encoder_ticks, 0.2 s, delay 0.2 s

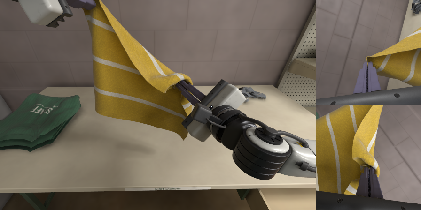R joints 76 46 -82 133 -4 -67 36, 558 -71 1144, 94 33 -4, 25 -63 73, 2. L joints 77 23 -22 112 33 -96 -35, 598 167 1346, 95 -21 -22, -29 -40 -87, 2. Torso joints 358. Base. Head 0 34. Camera 159 0 1346, 83 0 -56, 0 -100 0
2913,2575,1119,3563,2006,1286,2458,2,2928,2313,1794,3318,2420,954,1648,2,358,0,0,2048,2048,2434

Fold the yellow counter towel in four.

3071,2722,1115,3574,2284,1429,2250,4,2880,2379,1849,3328,2560,981,1513,4,359,0,0,2048,2048,2434
